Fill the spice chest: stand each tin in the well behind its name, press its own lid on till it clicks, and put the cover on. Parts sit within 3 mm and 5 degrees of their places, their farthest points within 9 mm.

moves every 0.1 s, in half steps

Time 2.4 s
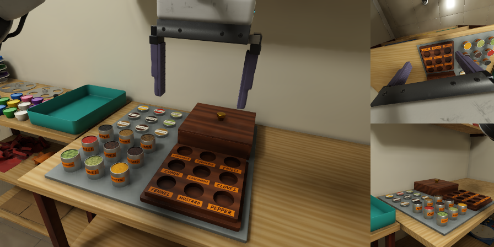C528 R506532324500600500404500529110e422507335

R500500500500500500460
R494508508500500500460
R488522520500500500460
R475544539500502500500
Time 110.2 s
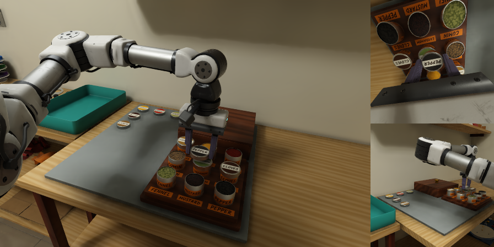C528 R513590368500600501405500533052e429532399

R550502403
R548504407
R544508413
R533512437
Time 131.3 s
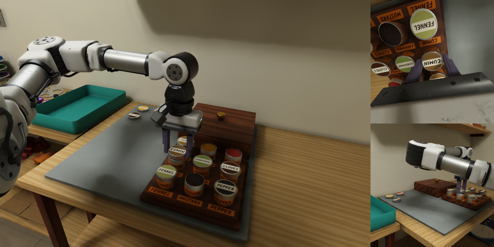C528 R498593372500600500406500533052e413537399

hold
hold
R500502502
R500504502
R500508502
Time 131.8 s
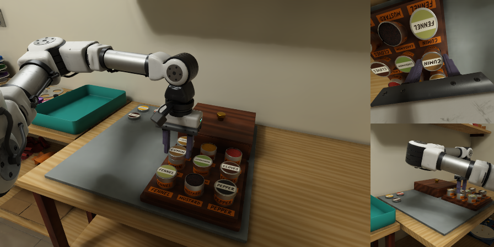C528 R499593372500600500406500533052e412537399

R498510500
R498512500
R500512500
R500514500
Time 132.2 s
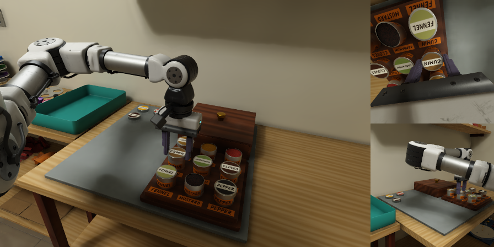C528 R498595372500600500406500533052e413537400

hold
hold
hold
hold
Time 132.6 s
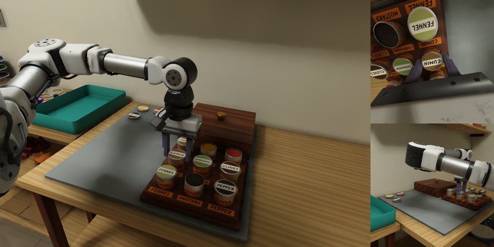C528 R498596372501600500406500533052e412538400

R500508502
R500512500
R500516500
R500520500
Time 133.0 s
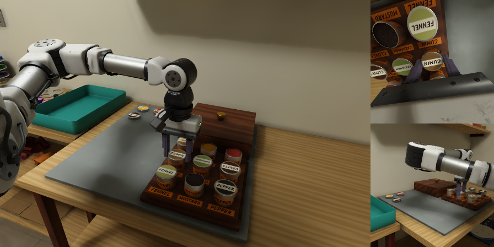C528 R498596372501600501406501533052e412538400

R500520500
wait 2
R500510500
R500502500498500502513
R500500500
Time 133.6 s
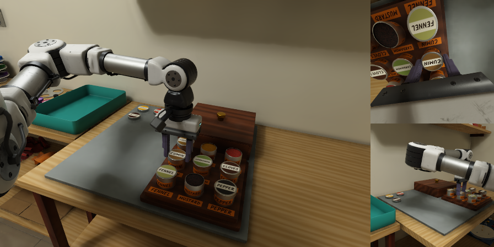C528 R498596372501600501406500533052e412538400

hold
hold
hold
hold
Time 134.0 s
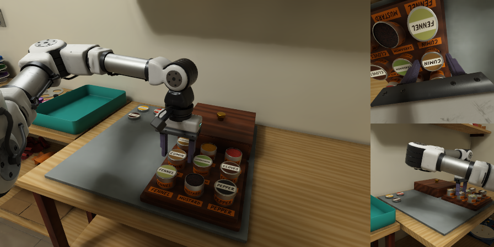C528 R498596372500600500406500533065e412538400

hold
hold
R500482504
R498462512500498500500
R491456538500494500500
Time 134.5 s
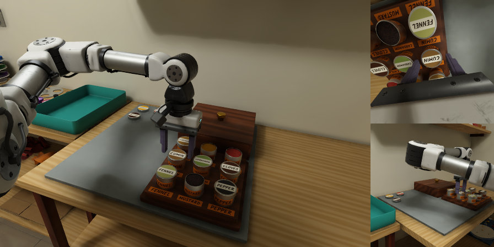C528 R498592373500600500405500532065e412536399

R484462568500490500500
R482478590500486500500
R480494600500486500500
R478500606500486500500
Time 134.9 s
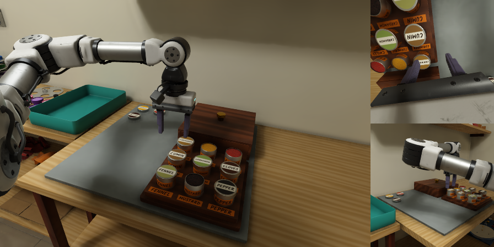C528 R494587391500600500403500523065e404536398

R478500606500486500500
R478500606502486500500
R478500604502486500500
R478502604500486500500
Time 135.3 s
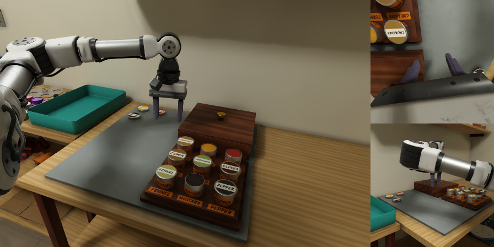C528 R489587414500600500401500513065e401537397

R478502606500486500500
R480504606502488500500
R480506604502488500500
R480510604502486500500
